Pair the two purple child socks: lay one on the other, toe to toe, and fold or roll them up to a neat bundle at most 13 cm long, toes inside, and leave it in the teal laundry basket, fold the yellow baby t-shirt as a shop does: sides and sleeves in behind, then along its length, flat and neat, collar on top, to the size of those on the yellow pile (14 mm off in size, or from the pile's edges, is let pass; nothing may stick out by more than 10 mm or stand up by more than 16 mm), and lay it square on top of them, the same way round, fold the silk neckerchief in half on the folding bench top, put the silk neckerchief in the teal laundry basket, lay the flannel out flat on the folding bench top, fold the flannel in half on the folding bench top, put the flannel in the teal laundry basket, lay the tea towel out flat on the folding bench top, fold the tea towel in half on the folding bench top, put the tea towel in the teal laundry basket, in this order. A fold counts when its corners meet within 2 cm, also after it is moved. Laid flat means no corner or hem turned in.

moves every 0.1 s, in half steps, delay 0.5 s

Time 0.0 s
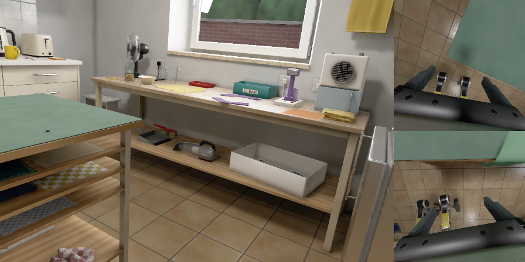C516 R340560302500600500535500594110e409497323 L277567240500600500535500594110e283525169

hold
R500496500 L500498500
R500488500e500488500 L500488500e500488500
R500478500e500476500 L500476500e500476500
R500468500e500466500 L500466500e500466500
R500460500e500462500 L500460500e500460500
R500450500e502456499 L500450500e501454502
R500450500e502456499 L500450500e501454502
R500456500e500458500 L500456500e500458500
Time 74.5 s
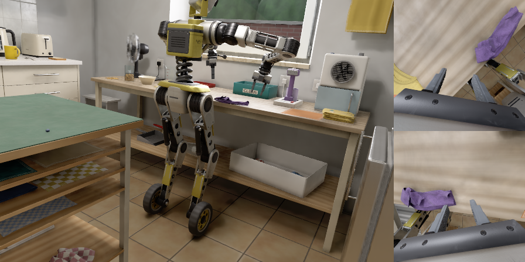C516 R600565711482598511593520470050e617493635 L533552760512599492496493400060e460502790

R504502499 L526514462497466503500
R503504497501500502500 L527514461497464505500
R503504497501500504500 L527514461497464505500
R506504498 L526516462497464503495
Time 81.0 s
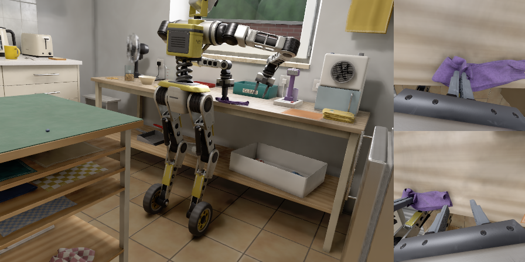C516 R603567709477596514592526470050e617493632 L554580731505600497576494435004e490521770

L512498492501496502500
L515500493501496502500
L517498489500494500500
L517500489
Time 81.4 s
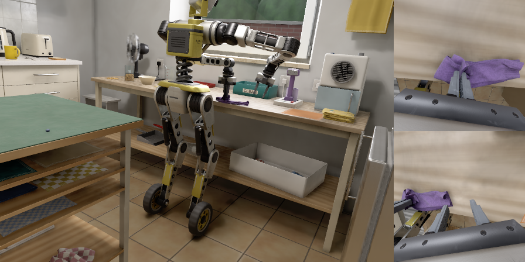C516 R603567709477596514592526470050e617492633 L555576730501600500578499437004e494519769

L517500489500496500500
L515500493500494500500
L513500491
L512504492500496500500
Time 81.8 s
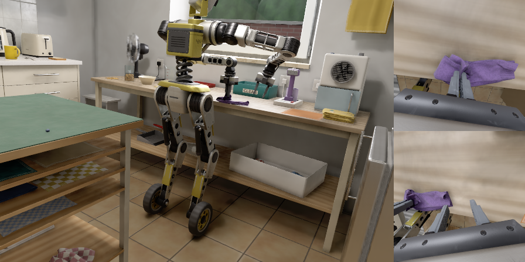C516 R603567709477596514592526470050e617492633 L558576728500600500580500440004e497519766

L512510492500496500500
L512516492500496500500
L512518495500496500500
L510514497
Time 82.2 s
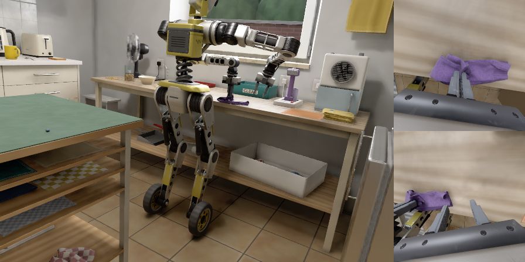C516 R603567709477596514592526470050e617492633 L562576726500600500582500443004e500519763

L506512498
hold
hold
L500500500500498500500
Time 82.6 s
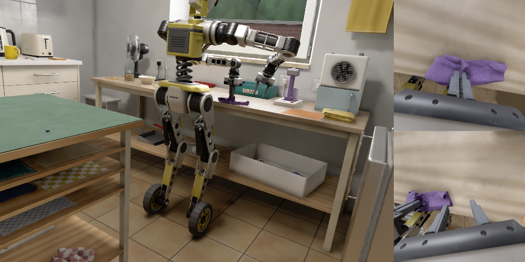C516 R603567709477596514592526470050e617492633 L564578724500600500584500445004e502520760

hold
hold
L503500497500500500510
L505500496500500500517
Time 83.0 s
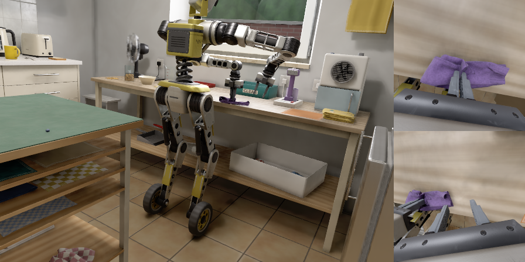C516 R603567709477596514592526470050e617492633 L565580724500600500584500446004e503520759

L507500496
L507498496500500500507
L505498496
L503498497
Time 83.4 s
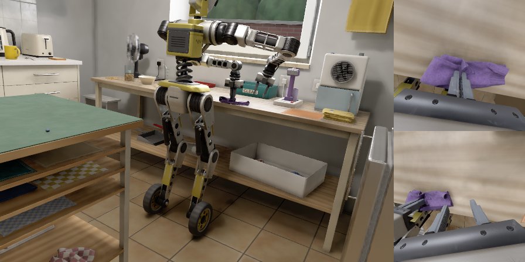C516 R603567709477596514592526470050e617492633 L565580724500600500584500446007e503520759

L502494499500502500500
L502486499499504498500
L500478500497504497500
L500474503499506496504
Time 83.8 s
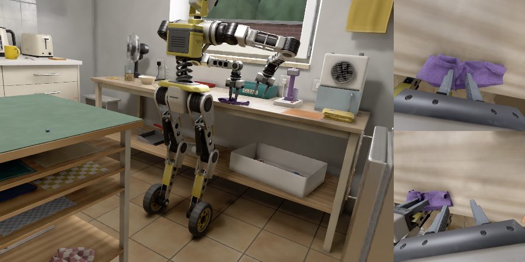C516 R603567709477596514592526470050e617492633 L567580723500600500584500446028e504520758

L500472500500508497500
L500472500499508498500
L497476503497510497500
L492480506497512497504e493488519
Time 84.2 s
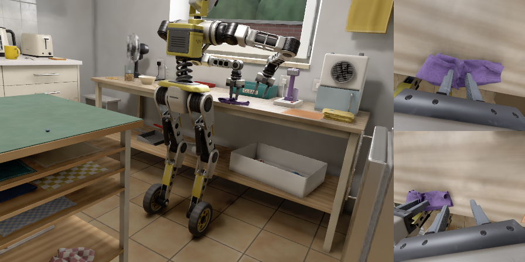C516 R603567709477596514592526470050e617492633 L567578723501600499583499445028e504519759

R498500501 L489480512499516496500e489486525
R496502501 L485480516499518496503
R491504502499500498500 L478480521499520496500
R486506502497500497500 L475478526500522497503
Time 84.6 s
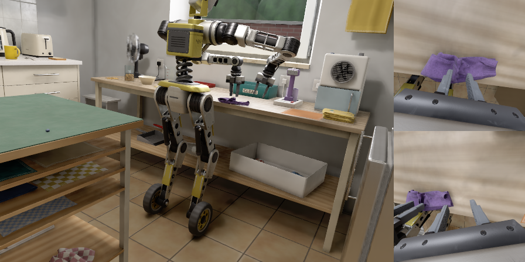C516 R603567709477596514592526470050e617492633 L567572723503600498580497440032e503517761

R481508503498500494500 L472478529500526497500
R480510504498498494497 L469480532499528496503
R477512504496498493500 L464480535499528496500
R475512505496498493500 L461482538500528497503
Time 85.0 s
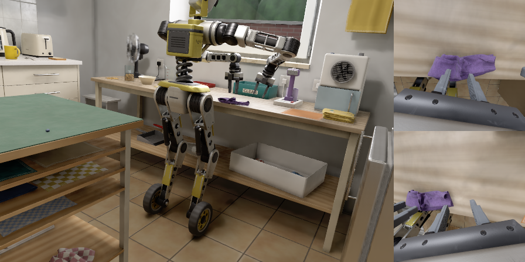C516 R603567709477596514592526470050e617493633 L564568726506600497572493431039e499515767

R474514504495498494500 L460482539502530496500
R477514504495498494500 L461480541500530494503
R477514504496498493500 L461482541500530494500
R478514505496498493500 L460484539502530496503
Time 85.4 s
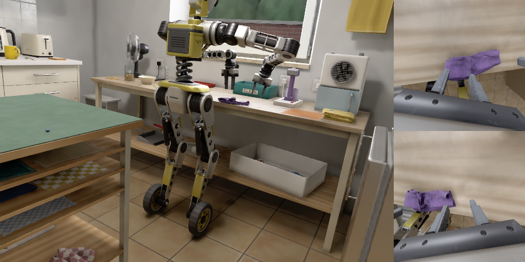C516 R599569710481597512593522471047e617495635 L558563732508600495557491418045e491512775

R480514504496500493500 L461484538502528496500
R483514504496500493500 L463484537502526496500e448478523
R485514504496500495500 L463486537502526496500
R490514503496500495500 L466488534502524496504
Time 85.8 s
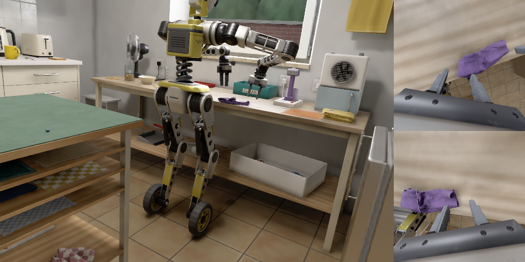C516 R593572711486599509594516471047e618498640 L549559741511599493537490408051e480509782

R494514502 L471490530500520497500
R496514501497500497500e502502512 L474490528502518499500
R496516501497498497500 L477492522502516499500
R497518503497498497500 L481494518500514497500
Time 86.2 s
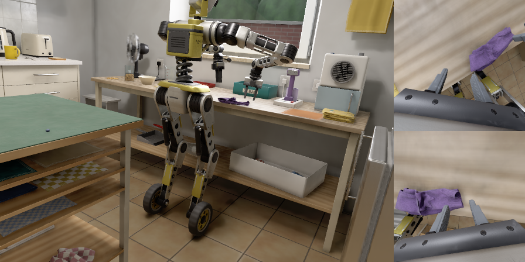C516 R589576712492599506595510471047e618501644 L540555750513599492514490401054e468505787

R498518501497500497500 L488496513500510497500
R498518501 L492498509
R498516501499500498500 L495498504
R500514500497500497500
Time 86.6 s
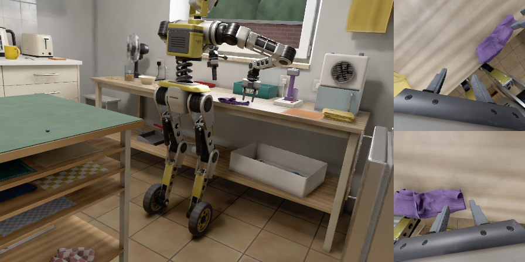C516 R588578713494600504596507471047e618503647 L535553756514599491501491400058e460503789

R500510500
R500508500
hold
hold
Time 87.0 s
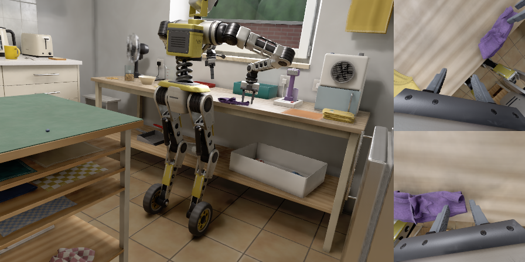C516 R587583713496600502596505472047e617505649 L532552758515598490495491401058e457502790

R497504500500500500492
R493504501500500500486
R493504501
R493504501499500498490
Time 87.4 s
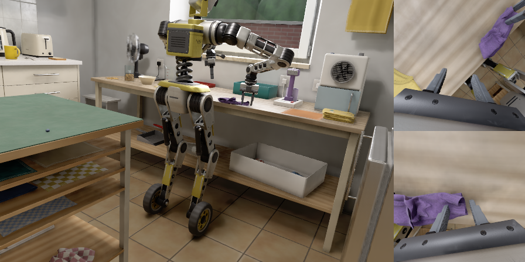C516 R587584713497600501596503472047e617506650 L532552758515598491495491401058e457502790

R491504502497500500490
R493504501498500501496
R493504501500500500500
R493504501500500500492
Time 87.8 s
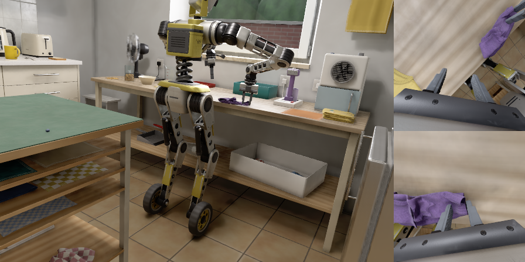C516 R586584713497600502596504472032e617506650 L532552758515598491495491401058e457502790

R491504502500500500500
R491504502500500500496
R490504501
R491504502
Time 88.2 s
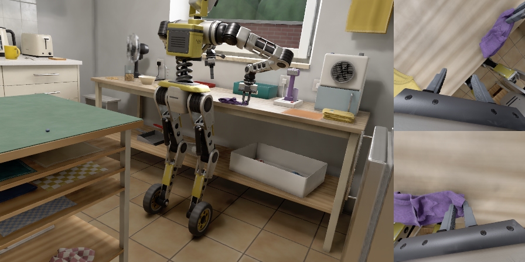C516 R585584714497600501596503472019e617507652 L532552758515598490495491401058e457502790

hold
R497504500
R499504498500500500497
hold
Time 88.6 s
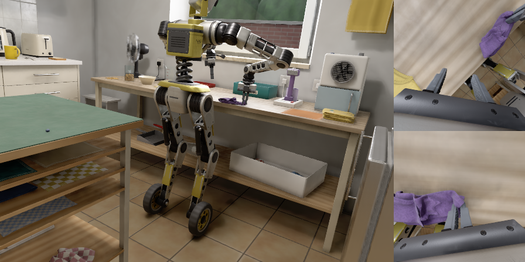C516 R583584714497600501596504472007e617507652 L532552758515598490495491401058e457502790

hold
hold
hold
hold
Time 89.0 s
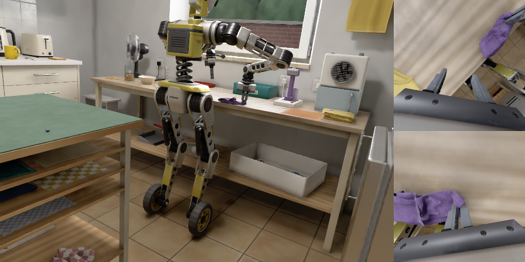C516 R583584715497600501596503472006e617508653 L532552758515598490495491401058e457502790

hold
R497500500499500498500
R497494500
R496486501497502497500
R494480502498502494500
R493478504498502494500
R493478504498504494500
R493478504496504493500
R491478505496502493500
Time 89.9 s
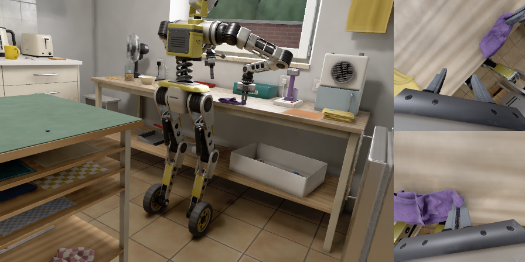C516 R582583714498600501596502471006e617508654 L532552758515598490495491401058e457502790

R485478507495504494500 L500500500500502500500
R482478507494506492500
R478478511494508490500
R475478514494508487500
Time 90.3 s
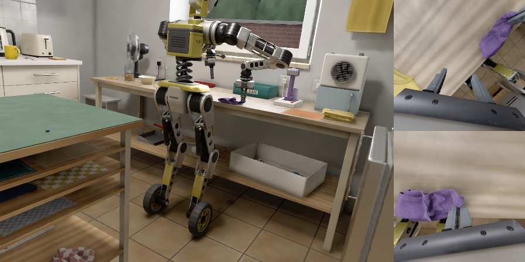C516 R581578715502600499595497469006e617508657 L532552758515598490495491401058e457502790

R472480513494508487500
R473482512495508488500
R479486510496508493500e490500540
R487490506498506494500
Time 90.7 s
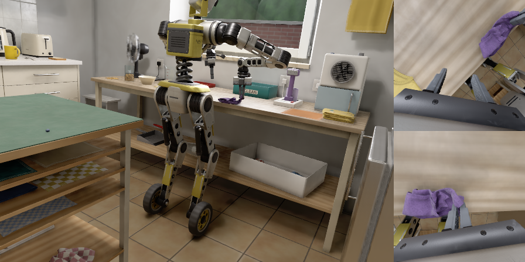C516 R578573717508600494594491466006e616509664 L532552758515598490495491401058e457502790

hold
hold
R500500500
hold
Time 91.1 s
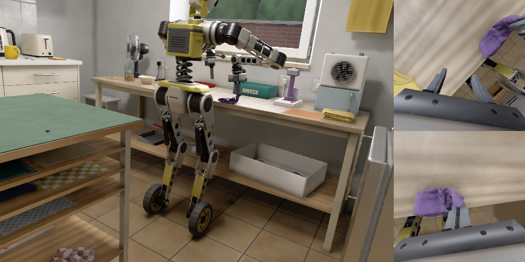C516 R572569719516598490590481461006e613511674 L532552758515598490495491401058e457502790

hold
hold
hold
hold
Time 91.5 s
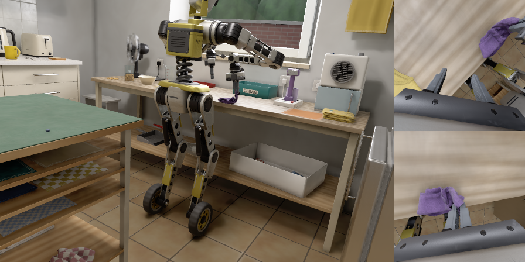C516 R571568720518598489589479459006e613510676 L532552758515598490495491401058e457502790

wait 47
R493500504500502500500 L497500503500502500505
R485502507500506500500 L492500506502504499509
R479502510500508497500 L491500511500508497500
R476502512500510497500 L489500512500510497506
R475504514500510497500 L486500514500512497500
R475504514503510497500e487500532 L483500514500514494506
R475506514503510497500e489494533 L482500516500514494500
R476506512502510499500e488496529 L482500516500512494505
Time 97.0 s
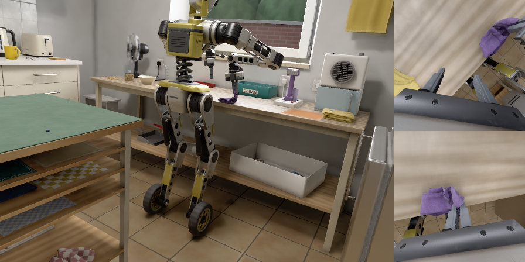C516 R568568721518598488587479456006e611512679 L531552759515598490491492401067e455502790

R478510511502510499500 L485500516500512497500
R481514511502510499500 L486502514500512497504
R482520513502508499500 L488502513502510496500
R482524513502508499500 L488500510502510496500
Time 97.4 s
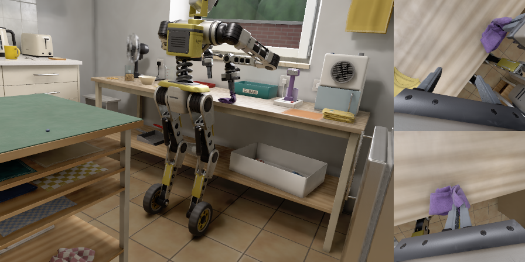C516 R563569724519597488583478450006e608513686 L527552763518598489481492402079e449501790

R482526510503508500500 L491498508
R485524510503506500500 L495500507499504498500
R490520506502506499500
R491512505
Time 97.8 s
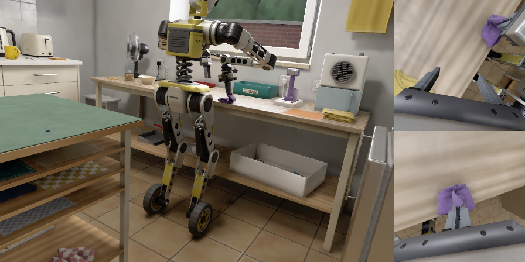C516 R558572727519597488580477444006e605515690 L524552766520597488473493404088e443501789

R497506503500502500500
hold
hold
hold
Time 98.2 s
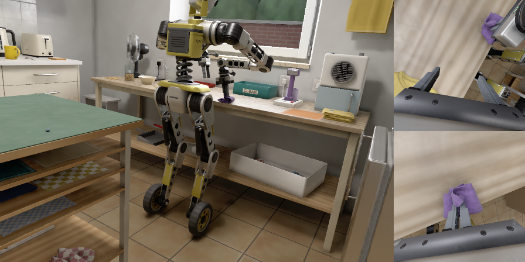C516 R555577729519597488576477440006e602518692 L523552767521597487469494405088e441500789

R498500501503500503510
R496498501505500506515
R494498502505500509500
R492498506506500510507
R490498506506500510500
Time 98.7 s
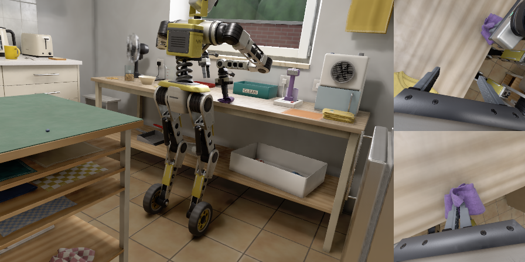C516 R555578729519597488576477439006e601519692 L523552767520597487469494405088e441500789

R490500506506500510500
R490500506504500507500
R487500509504500505500
R483500511503500503500
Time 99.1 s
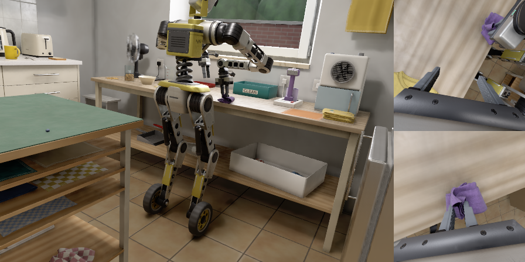C516 R554578730514599491577483438028e603519690 L523552767520597487469494405088e441500789

R482502513503498503500
R483502511
R483502511501498502503
R487502509500496503500
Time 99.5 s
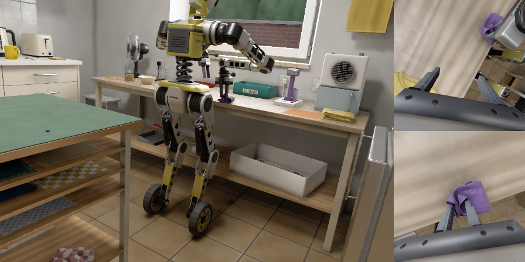C516 R551578731508600495578490438028e603519689 L523552767520597487469494405088e441500789

R491500508501496504500
R494496505503494503500
R497492503503492503506
R500484503503490503500
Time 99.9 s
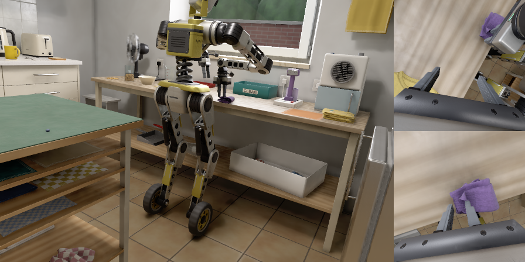C516 R548578734506600496579493439028e601520691 L523552767520597487469494405088e441500789

R501476502500486503506
R501470502500482503500e511478507
R501468502503480503506e512476505
R503470503503478503500
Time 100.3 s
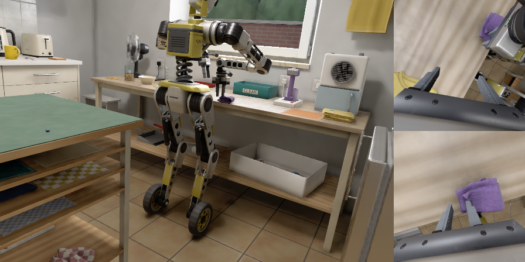C516 R546578735504600497581495442037e600520692 L523552767520597487469494405088e441500789

R501472502500476503506
R501478502500476503500
R504484502503476503507
R507488499503472503500
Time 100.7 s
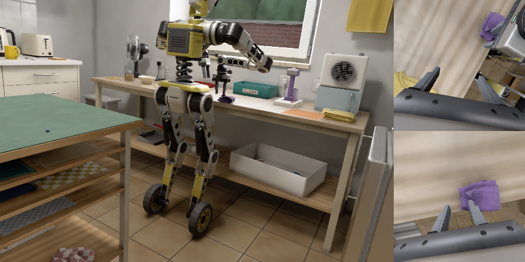C516 R546572736502600499587498451049e603516693 L523552767520597487469494405088e441500789

R510490497503468503508
R512490495503466503500
R515490496503464503507
R516490494503464503500
